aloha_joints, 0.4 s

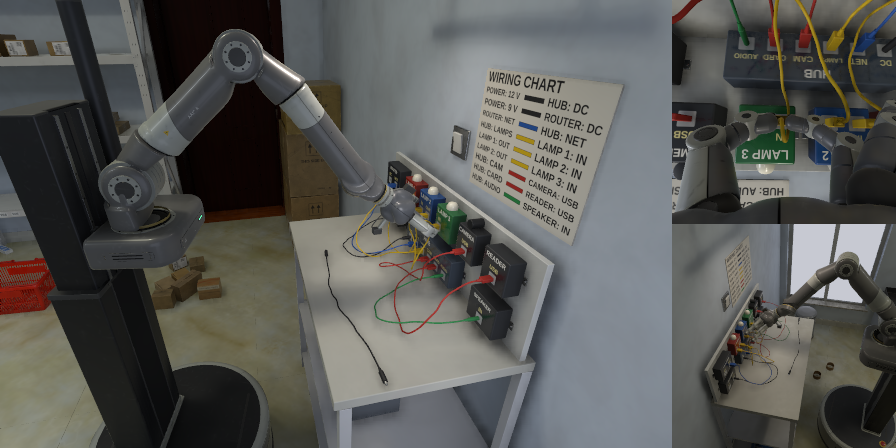R joints -6 41 -2 103 -15 -20 -68, 819 86 175, 78 15 -61, -18 98 1, 8, tips 0 -20 158, 30 126 156, 0 12 160, -30 126 156. Torso joints 780. Camera 507 -860 671, 4 89 -45, 100 -4 -1
[-0.110, 0.708, -0.036, 1.799, -0.255, -0.346, -1.185, 0.06, 0.000, -0.020, 0.158, 0.030, 0.126, 0.156, 0.000, 0.012, 0.160, -0.030, 0.126, 0.156, 0.780]

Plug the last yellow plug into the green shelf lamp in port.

[-0.110, 0.697, -0.039, 1.820, -0.248, -0.363, -1.181, 0.00, 0.000, -0.011, 0.154, 0.030, 0.129, 0.153, 0.000, -0.003, 0.153, -0.030, 0.126, 0.156, 0.780]
